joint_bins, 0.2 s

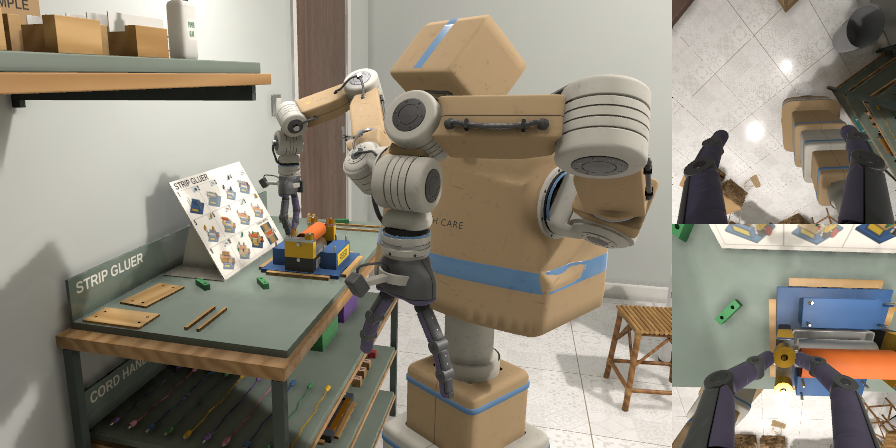R joints 47 143 -71 115 -63 26 -141, 30 -617 950, 0 0 -100, -82 -58 0, 20, tips 0 -18 145, 0 19 146. L joints 125 26 -106 100 -84 29 -109, 391 220 995, 0 0 -100, 0 -100 0, 126, tips 0 75 146, 0 -74 147. Torso joints 443. Base. Camera 876 728 1354, -58 -78 -24, -80 60 -1

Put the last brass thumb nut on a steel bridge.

132 126 128 129 125 123 170 11 128 130 127 128 125 126 128 128 128 128 128 128 128 255 128 128 128 128 128 128 128 128 128 128
